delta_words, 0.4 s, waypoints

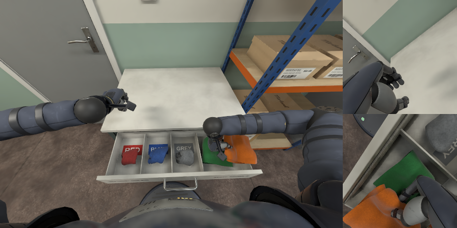R 275 553 216, 87 49 3, -49 87 -2, 5, tips 15 28 125, 21 48 125, 8 48 125, -13 47 122, -28 49 109. L -216 395 364, -2 95 31, 6 31 -95, 27, tips 15 -26 124, 21 -67 125, 4 -68 125, -12 -68 122, -28 -69 109. Base. Head -5 52. Camera 1310, 0 79 62, 100 0 0

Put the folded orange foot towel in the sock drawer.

R left 10 down 5 tipleft 1 close 5t504542481i497479490m497490495r500501500l500500500 L right 0 close 1t500500500i500500500m501500500r500501500 B500500500 E500500
